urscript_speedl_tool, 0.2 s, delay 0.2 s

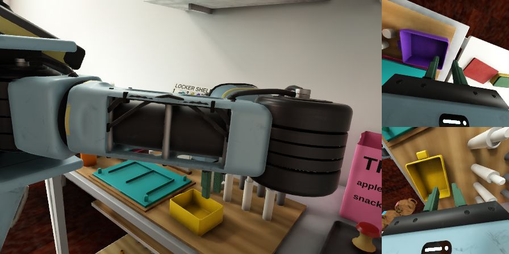R 67 333 563, 0 100 0, 72 0 70, 32. L -493 334 982, 1 100 0, -83 0 56, 32. Base. Camera 417, 1 29 96, 100 -5 0

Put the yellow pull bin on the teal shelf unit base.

speedl(in_tool([0.005, 0.000, -0.001, 0.00, 0.00, 0.00]), a=5) # right
rq_move(182) # right
speedl(in_tool([0.000, 0.000, 0.000, 0.00, 0.00, 0.00]), a=5) # left
rq_move(180) # left
set_base([0.000, 0.000, 0.00])
